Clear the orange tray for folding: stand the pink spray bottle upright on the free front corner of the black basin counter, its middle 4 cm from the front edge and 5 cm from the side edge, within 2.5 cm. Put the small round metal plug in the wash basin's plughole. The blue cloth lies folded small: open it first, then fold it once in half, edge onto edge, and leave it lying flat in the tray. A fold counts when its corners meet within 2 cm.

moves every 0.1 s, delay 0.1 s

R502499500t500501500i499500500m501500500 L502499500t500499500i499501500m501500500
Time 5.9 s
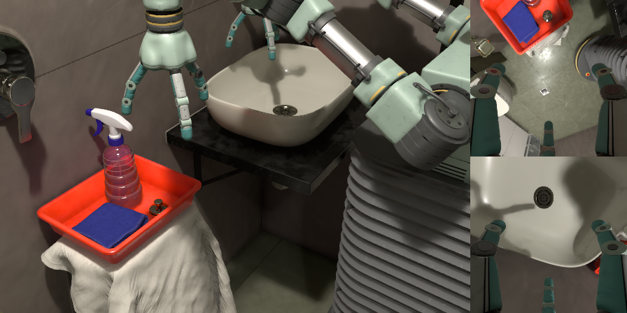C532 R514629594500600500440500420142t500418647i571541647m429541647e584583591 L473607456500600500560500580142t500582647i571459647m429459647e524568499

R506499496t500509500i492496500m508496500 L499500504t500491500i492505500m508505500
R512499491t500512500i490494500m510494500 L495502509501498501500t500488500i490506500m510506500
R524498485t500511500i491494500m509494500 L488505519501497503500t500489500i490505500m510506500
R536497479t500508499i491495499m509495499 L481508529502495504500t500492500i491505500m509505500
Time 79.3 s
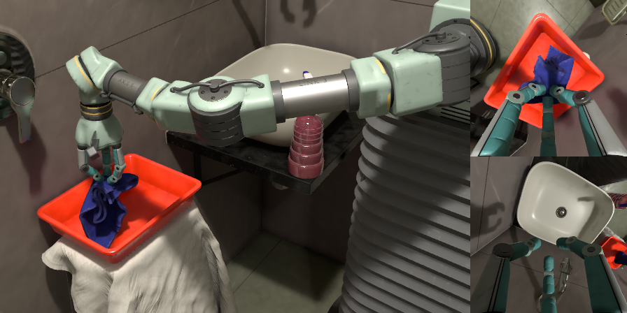C532 R538577616500600500440500420030t500477647i520512647m480512647e604539600 L432657478496600501418497443004t500509647i510494647m492494647e495599442

hold
Lt500470479i463522466m535521466
Lt500475484i469519474m529518474
Lt500481489i475515482m523515482
Lt500487493i482511489m515510489
Lt500489495i486509492m512508492
Lt500491496i488507494m510507494
Lt500492497i490506495m508506495
Lt500493497i491505496m506505496
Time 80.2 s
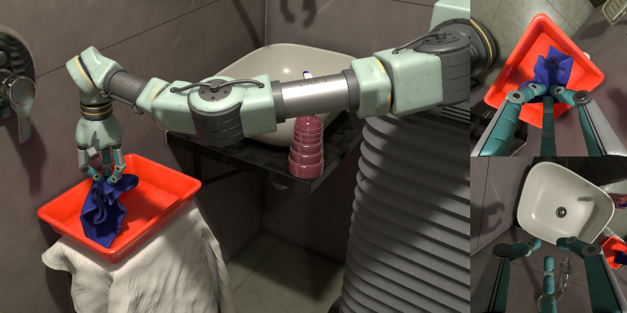C532 R538577616500600500440500420030t500477647i520512647m480512647e604539600 L432657478496600501418497443007t500510648i511493649m491494648e495599442

Lt500494497i492505496m506504496
Lt500495498i493505497m505504497
Li494504497
Lm504503498
Lt500495498
Li494504497
hold
L502501500t500491496i489507494m509506495
L503509500500503500500t500481489i476514483m522513484
L504519500500506499500t500471480i465521469m533520470
L504531500500510498500t500467475i460524461m537523462
L504537500499511498500m537523462
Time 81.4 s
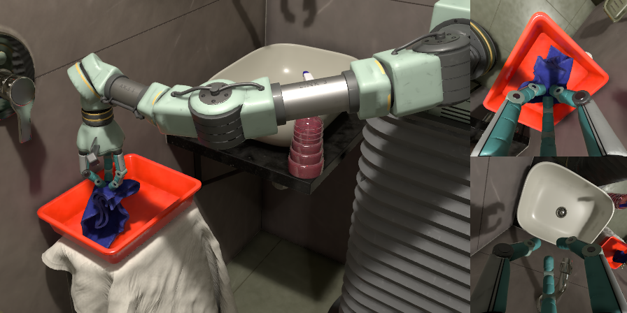C532 R538577616500600500440500420030t500477647i520512647m480512647e604539600 L432663478498600501415498448004t500509647i510493648m492494647e496602443

L504536499499511498500
L504527499499509498500
L504515500
L504505500500502500500
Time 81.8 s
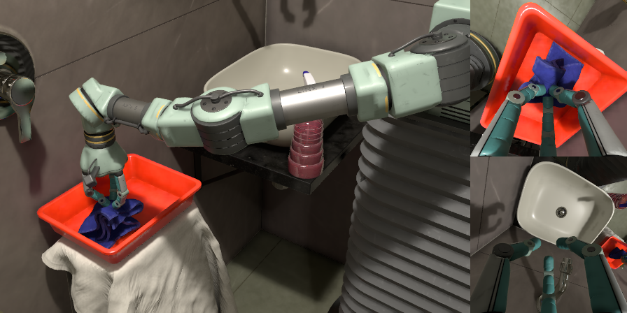C532 R538577616500600500440500420030t500477647i520512647m480512647e604539600 L433674478501600500410501457004t500508647i509493648m492494647e496607448

L503500500
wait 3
Lt500474482i466521469m532520470
Lt500507500i500502497m499501498
Li504499499m495498500
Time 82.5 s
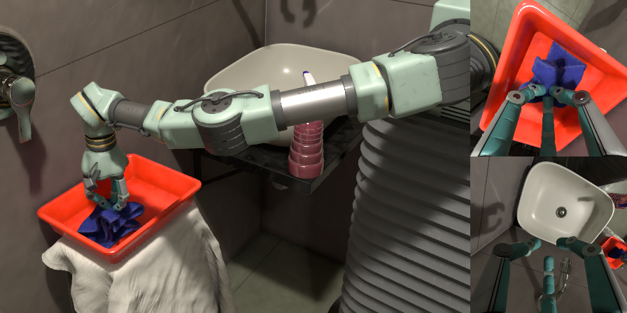C532 R538577616500600500440500420030t500477647i520512647m480512647e604539600 L433675478500600500410500457004t500509647i509493648m492494647e497607448

hold
hold
Lm498499500
hold
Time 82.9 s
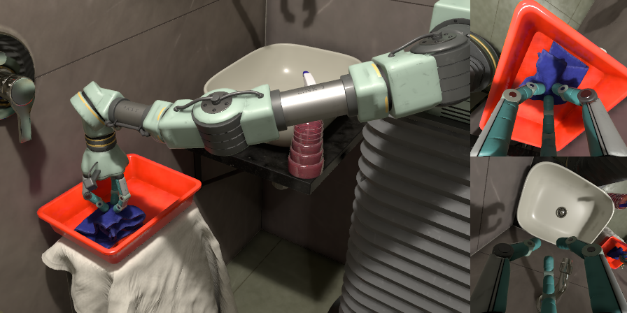C532 R538577616500600500440500420030t500477647i520512647m480512647e604539600 L433675478500600500409500458014t500515647i513493647m487493647e497607448

hold
hold
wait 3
L503498499500497500500t500508500i507496500m493496500
L504499499500493500500t500513500i511494500m489494500e499497504
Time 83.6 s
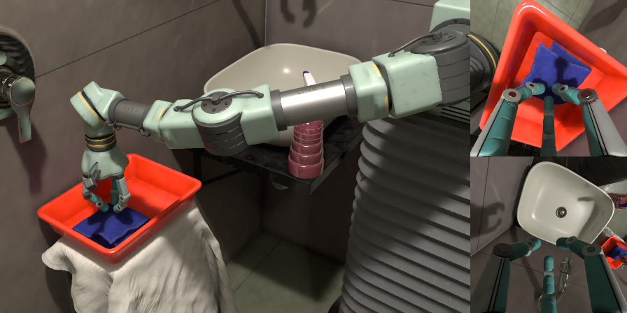C532 R538577616500600500440500420030t500477647i520512647m480512647e604539600 L433675478500600500410500456021t500519647i516491647m484491647e497607447

L506501498500488500500i510494500m490494500
L507502498500483500500
L507503497500480500500
L508503498500478500500
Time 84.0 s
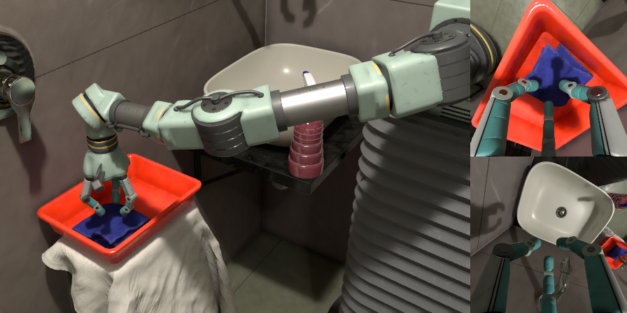C532 R538577616500600500440500420030t500477647i520512647m480512647e604539600 L434676477500600500419500442039t500528647i524486647m476486647e497607445

L508503497500478500500
L508503497500477500500
L508503497500477500500
L508504497500477500500
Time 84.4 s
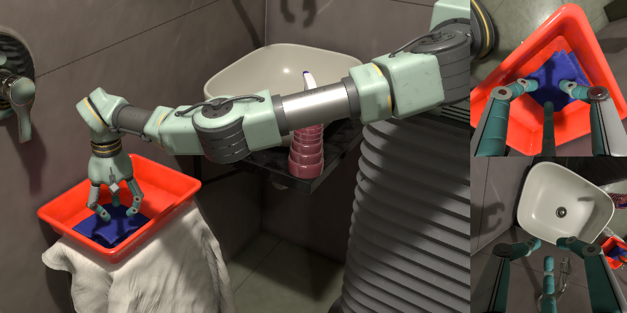C532 R538577616500600500440500420030t500477647i520512647m480512647e604539600 L436678476500600500438500422040t500528647i524486647m476486647e497608442

L508504497500477500500
L507504497500477500500
L507503497500478500500
L507503498500478500500
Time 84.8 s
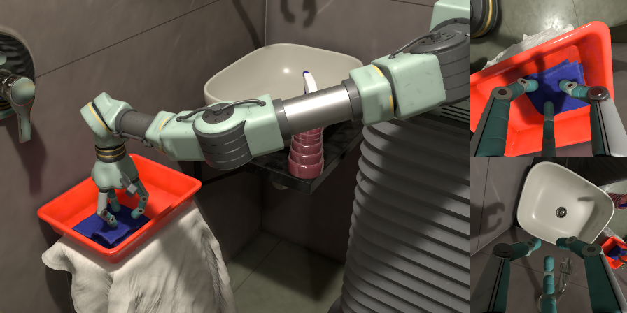C532 R538577616500600500440500420030t500477647i520512647m480512647e604539600 L438680475501600500461500408040t500528647i524486647m476486647e498609439

L507503498500478500500
L507503497500479500500
L506502497500483500500
L505501498500488501500
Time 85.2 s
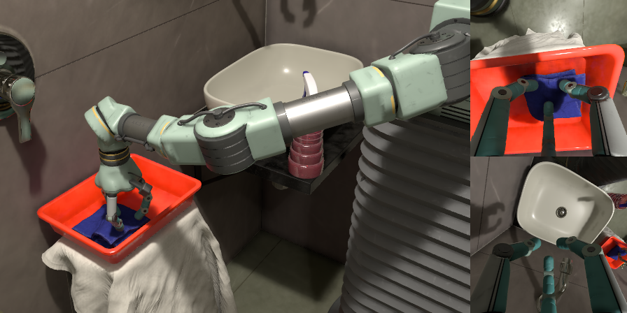C532 R538577616500600500440500420030t500477647i520512647m480512647e604539600 L440682474501600500485500401040t500528647i524486647m476486647e498610436

L504499500500493501500
hold
L502498500
hold
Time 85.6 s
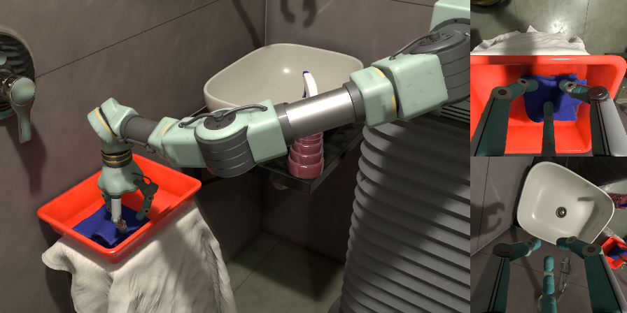C532 R538577616500600500440500420030t500477647i520512647m480512647e604539600 L440682474500600500492500400040t500528647i524486647m476486647e498610435

hold
L502503499
L503508498
L503512498
L503513498
L502512499
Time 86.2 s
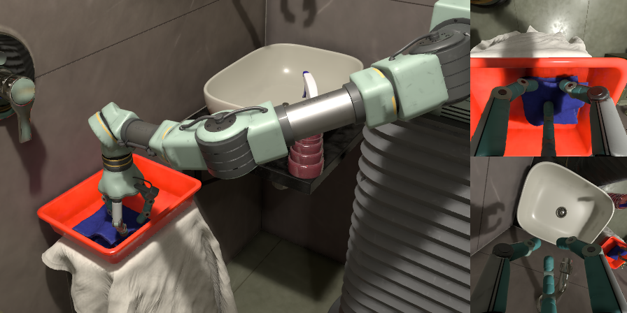C532 R538577616500600500440500420030t500477647i520512647m480512647e604539600 L441685474500600500492500400040t500528647i524486647m476486647e499612436

L502510500
L502506500
hold
hold
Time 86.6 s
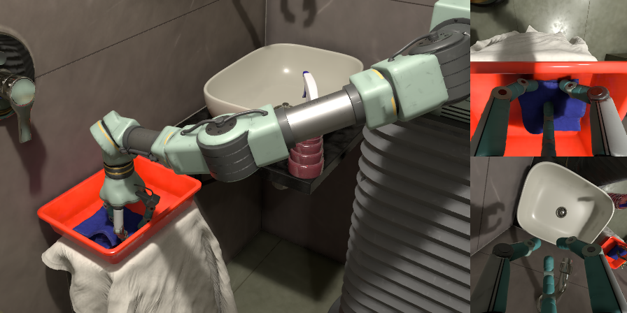C532 R538577616500600500440500420030t500477647i520512647m480512647e604539600 L441689474500600500492500400040t500528647i524486647m476486646e499613436

hold
hold
hold
hold
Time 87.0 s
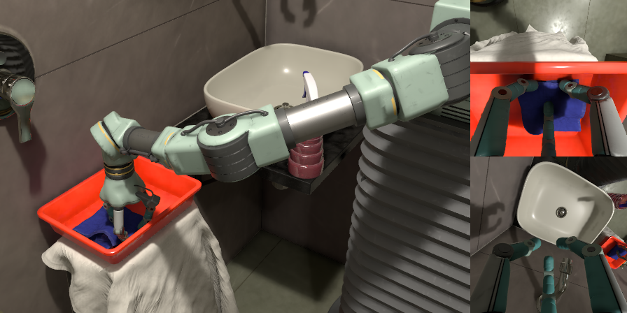C532 R538577616500600500440500420030t500477647i520512647m480512647e604539600 L441689474500600500492500400040t500528647i524486647m476486646e499613436

Lt500486501i491505502
Lt500485501i491505501
Lt500484499i490506500
Lt500486497i487508497
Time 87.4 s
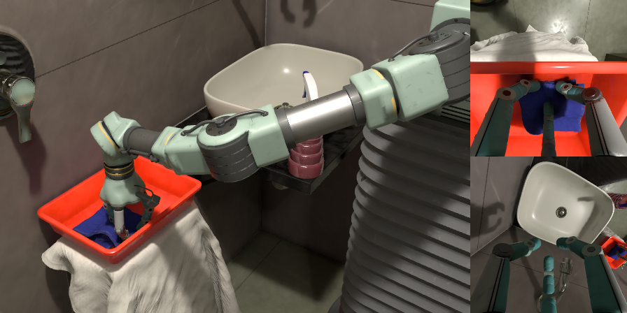C532 R538577616500600500440500420030t500477647i520512647m480512647e604539600 L441689474500600500492500400027t500516648i518490648m476486646e499613436

Lt500490497i487507496
hold
hold
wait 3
L501493501
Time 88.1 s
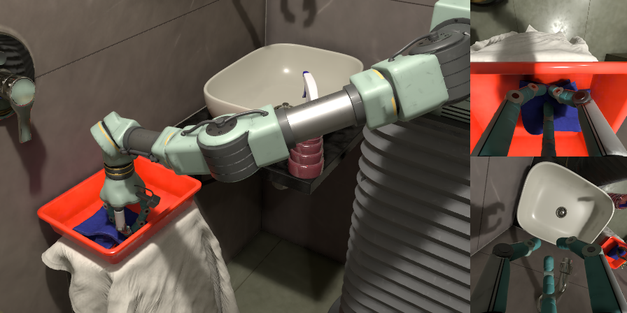C532 R538577616500600500440500420030t500477647i520512647m480512647e604539600 L441689474500600500492500400015t500508646i510493647m476486646e499613436

L499487502
L497480503
L496476503
L497475504
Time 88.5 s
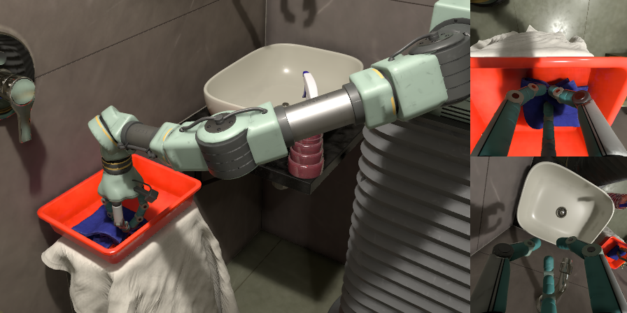C532 R538577616500600500440500420030t500477647i520512647m480512647e604539600 L439683475500600500492500400016t500507646i510493647m476486647e499611437

L497478503
L499485502
hold
hold
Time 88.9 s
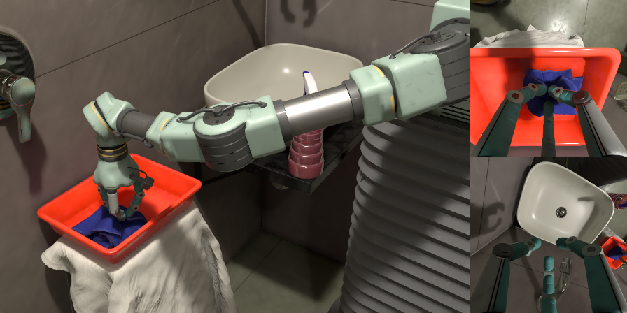C532 R538577616500600500440500420030t500477647i520512647m480512647e604539600 L438679475500600500491500400016t500507646i510493647m476486647e498609438

hold
hold
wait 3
L504504498501500501500e500500499
L506511497502500502500
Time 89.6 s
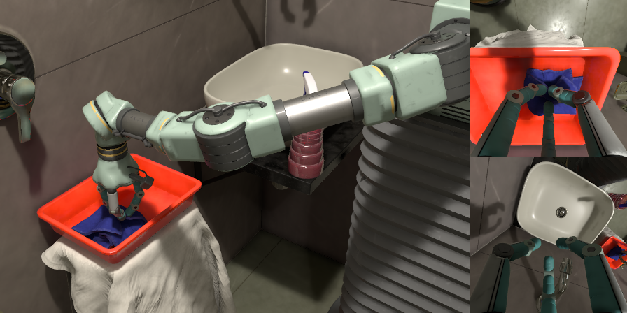C532 R538577616500600500440500420030t500477647i520512647m480512647e604539600 L438679475500600500491500400016t500507646i510493647m476486647e498609437

L508516495503500504500
L509516496503500504500
L507510496
L504504499
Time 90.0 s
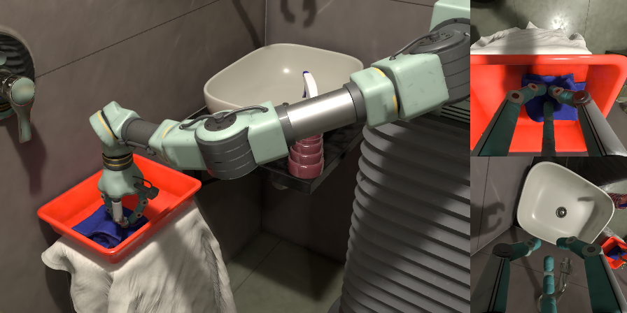C532 R538577616500600500440500420030t500477647i520512647m480512647e604539600 L441685474496600503492503400016t500507646i510493647m476486647e499611431

hold
hold
hold
hold
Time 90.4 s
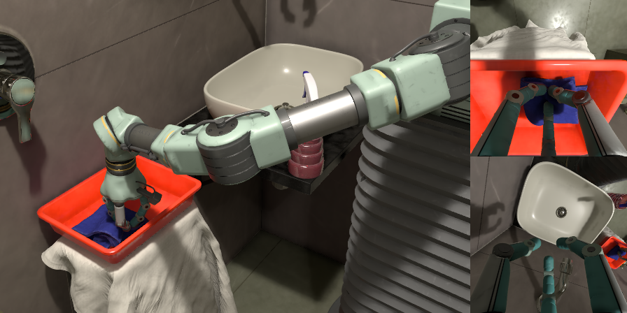C532 R538577616500600500440500420030t500477647i520512647m480512647e604539600 L441685474496600503492503400016t500507646i510493647m476486647e500611431

Lt500517500i510495499m505503500
Lt500529499i520490498m498499500
Lt500531499i524487498m496498500
Lt500513500i513493500
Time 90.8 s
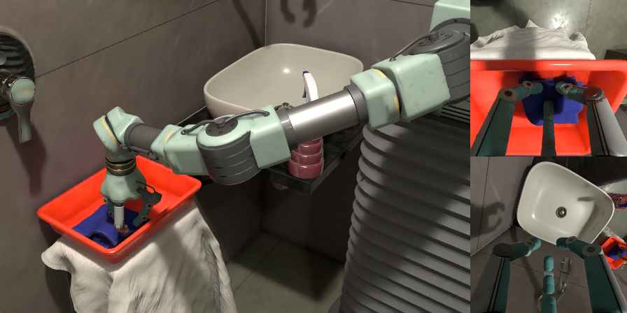C532 R538577616500600500440500420030t500477647i520512647m480512647e604539600 L441685474496600504492503400044t500533646i525486646m476486647e500611431

Lt500500501i503498501
Lt500495501
hold
hold
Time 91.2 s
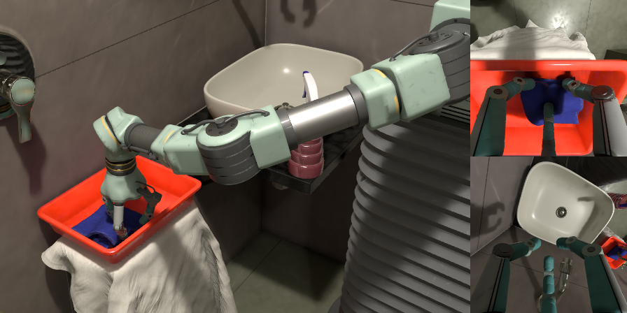C532 R538577616500600500440500420030t500477647i520512647m480512647e604539600 L441685474496600504492503400048t500532647i528484646m473484647e500611431

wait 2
L500500502
L498503504
L498507504
L499509502
L501507501
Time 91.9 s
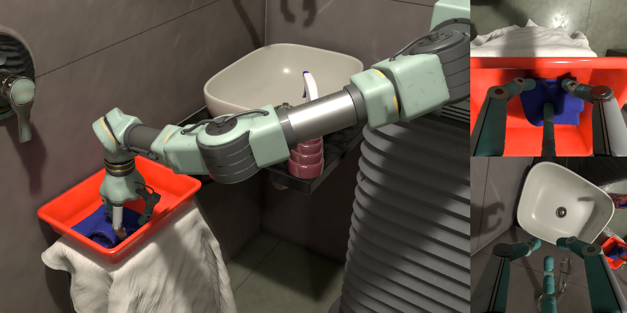C532 R538577616500600500440500420030t500477647i520512647m480512647e604539600 L440687475496600504492503400048t500532647i528484646m473484647e499612434

hold
hold
Lm499499500
hold
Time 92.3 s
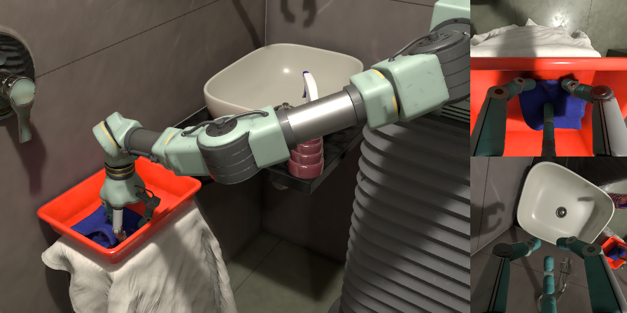C532 R538577616500600500440500420030t500477647i520512647m480512647e604539600 L440689475495600504492503400048t500532647i528484646m473485646e500613434

hold
hold
Lm499499501
hold
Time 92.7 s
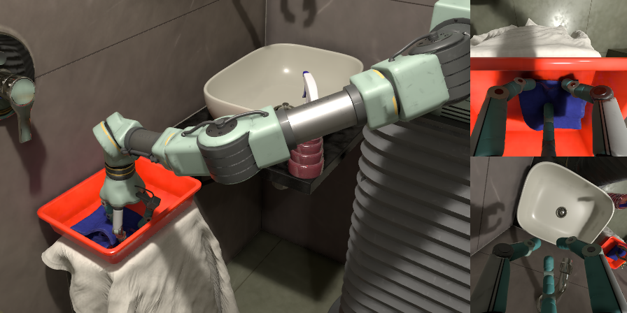C532 R538577616500600500440500420030t500477647i520512647m480512647e604539600 L440689475495600504492503400048t500532647i528484646m473484646e500613434

Lt500485501i491505502
Lt500487502i492505502
Lt500485500i491505501
Lt500482497i488507499
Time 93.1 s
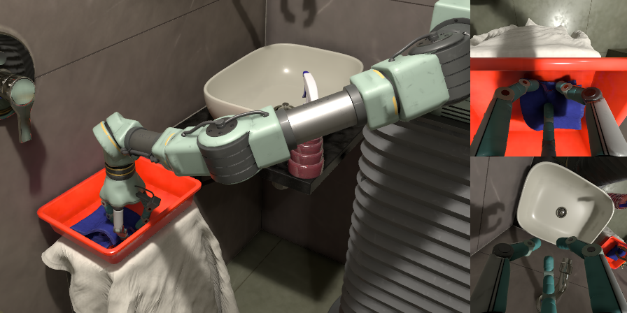C532 R538577616500600500440500420030t500477647i520512647m480512647e604539600 L440689475495600504492503400034t500519648i521488649m472484647e500613434

Li487507497
Li487508496
Li490506496
Li492505497
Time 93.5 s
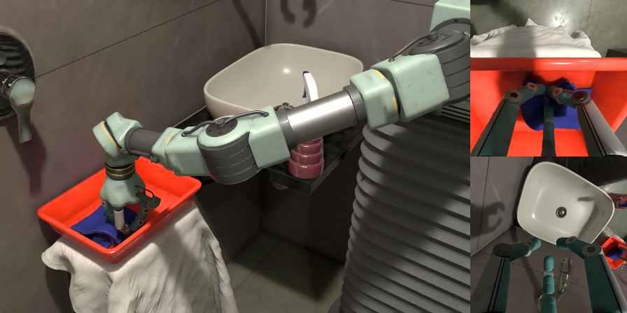C532 R538577616500600500440500420030t500477647i520512647m480512647e604539600 L440689475495600504492503400018t500506646i511493648m472484647e500613434

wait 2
L500493501
L499487502
L497479503
L496476503
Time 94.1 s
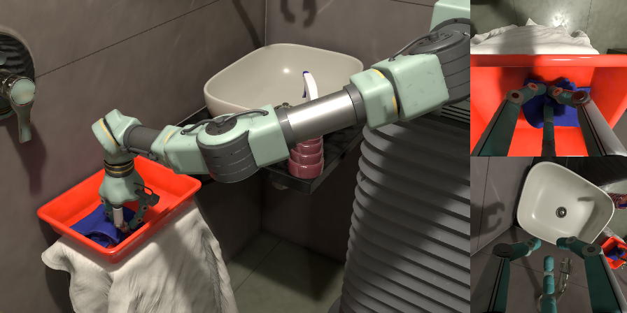C532 R538577616500600500440500420030t500477647i520512647m480512647e604539600 L439686475496600503491503400019t500507646i511493648m472484647e499611434

L496475504
L497479503
L499485502
hold
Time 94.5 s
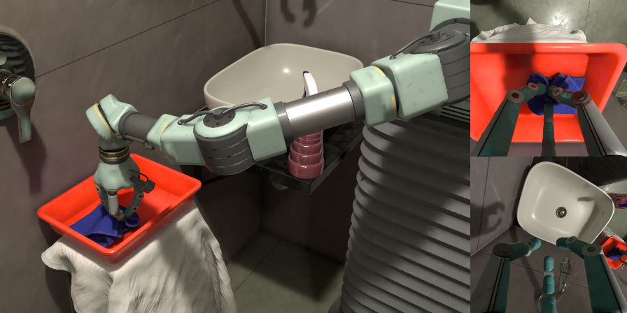C532 R538577616500600500440500420030t500477647i520512647m480512647e604539600 L437679476496600504492503400019t500507646i511493648m472484647e498608435

hold
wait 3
Lm508505500
Lm509505502
Lm509506501
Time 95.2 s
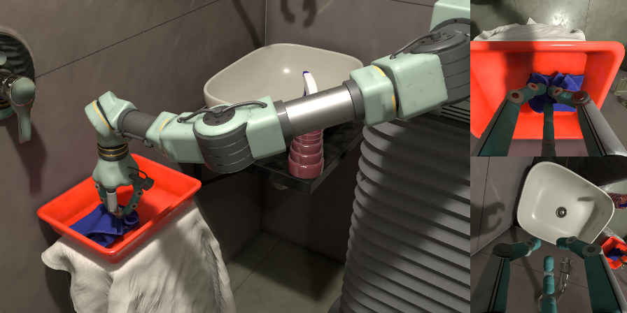C532 R538577616500600500440500420030t500477647i520512647m480512647e604539600 L437678476496600504492503400015t500507646i511493648m477486648e498608435

Lm511506499
Lm513508497
Lm513508496
Lm511506496
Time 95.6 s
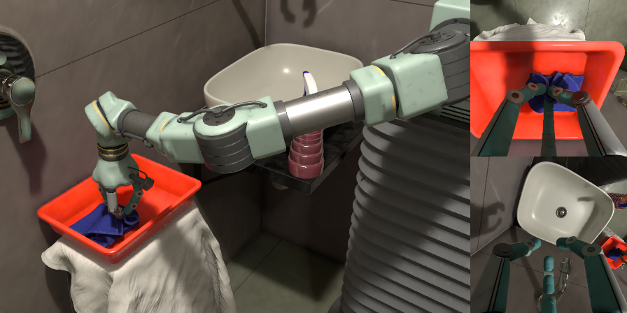C532 R538577616500600500440500420030t500477647i520512647m480512647e604539600 L437678476496600504492503400007t500507646i511494648m487493648e498608435

hold
hold
L500489502500497500500
L499479503499494500500
L495463504499488500500
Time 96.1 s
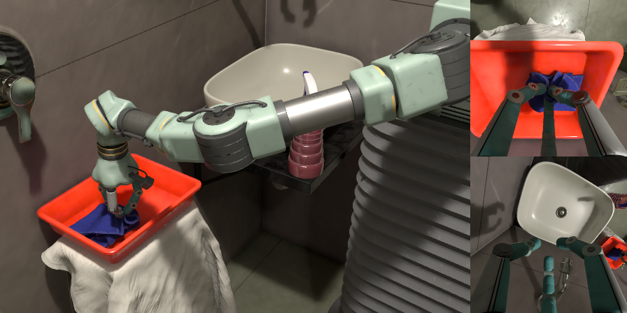C532 R538577616500600500440500420030t500477647i520512647m480512647e604539600 L436676477496600503495503400007t500507646i511494648m487493648e498607436

L493452503498484499500
L492453501499480499500
L494460499500479500500
L495468497501478500500
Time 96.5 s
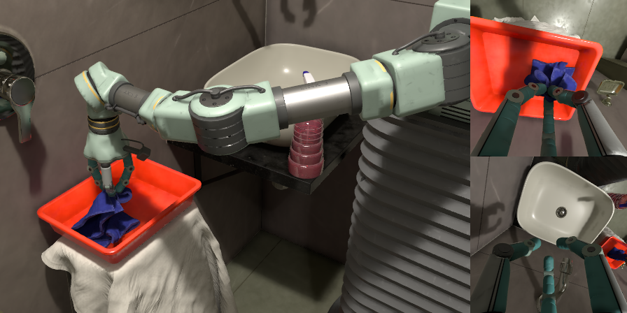C532 R538577616500600500440500420030t500477647i520512647m480512647e604539600 L434661477496600501516502401007t500507646i511494648m488493648e496600438

L494471496501478501500
L493472496501477500500
L494472496501478500500
L493471495501478501500
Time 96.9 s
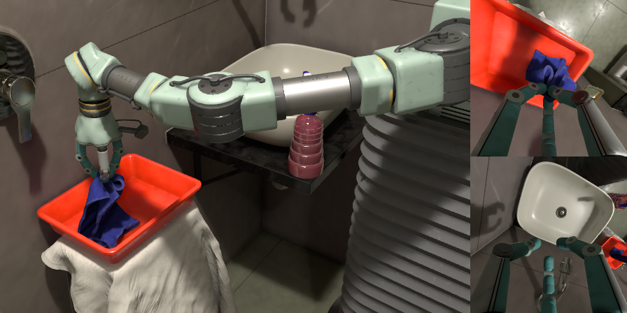C532 R538577616500600500440500420030t500477647i520512647m480512647e604539600 L431652476496600501542503409007t500507646i512495648m488492648e495594440

L493471494501478501500
L493472494501477501500
L494472494501477501500
L494472494501478501500
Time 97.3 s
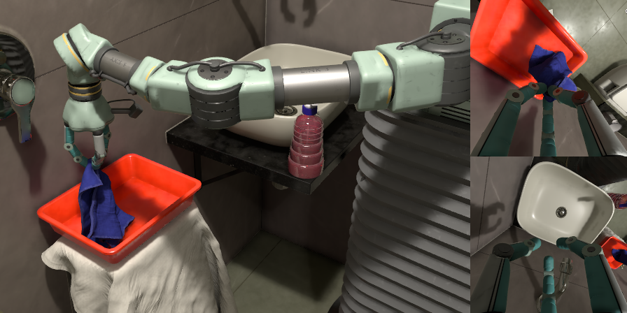C532 R538577616500600500440500420030t500477647i520512647m480512647e604539600 L428643474494600501565505424007t500507646i512495648m489492647e494589441

L494473493501478500500
L494477492502478500500
L495482491502477500500
L497488491501477501500
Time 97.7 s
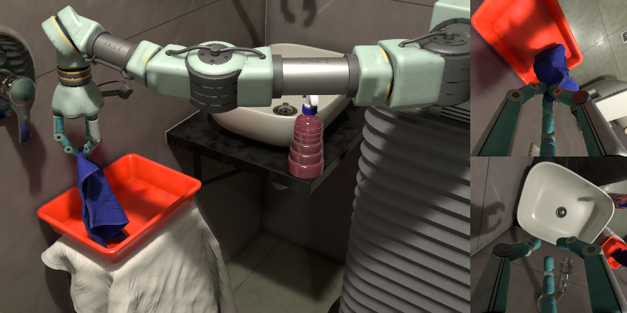C532 R538577616500600500440500420030t500477647i520512647m480512647e604539600 L425635471494600502583506444007t500507646i512495648m489492647e494584444

L499492492501478501500
L500495493501478500500
L500496493502478500500
L500497493501478500500
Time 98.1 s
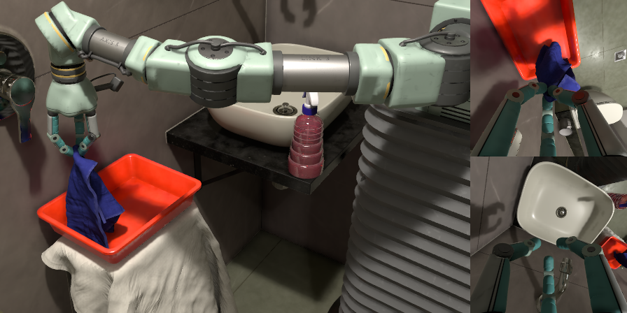C532 R538577616500600500440500420030t500477647i520512647m480512647e604539600 L423634468493600501595507468007t500507646i512495648m490491647e494583445

L501497493501480500500
L501498494501484500500
L502498495501488500500
hold
